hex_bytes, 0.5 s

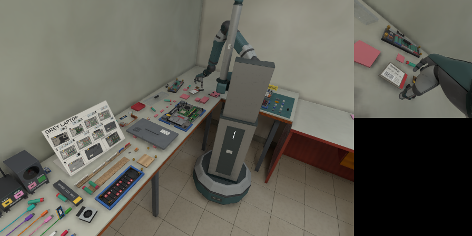R 256 843 1742, 3 100 4, -64 -1 76, 45, tips 16 4 126, 15 86 121, 7 43 75. Base. Camera 1737, 3 58 81, 100 -5 0

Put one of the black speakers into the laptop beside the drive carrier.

4A88A68EF81A962BABBB88058AD72880E753790800800800800800800
